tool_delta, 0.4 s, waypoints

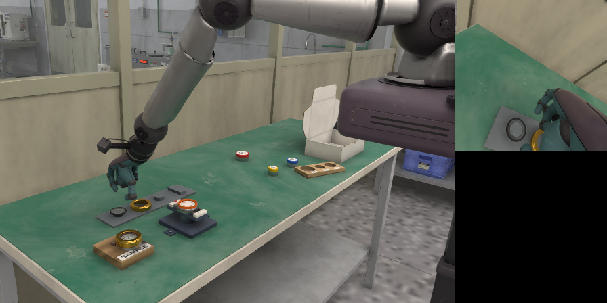R -258 444 954, -3 100 -4, -66 1 75, 32, tips 15 14 109, 16 79 109, 6 43 74, -10 41 66, -21 39 59. Base. Camera 1303, 1 31 95, 100 -4 0

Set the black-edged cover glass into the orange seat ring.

R505506515499500500501t500501500i500499500m500500500r500500500l501500500 B500500500
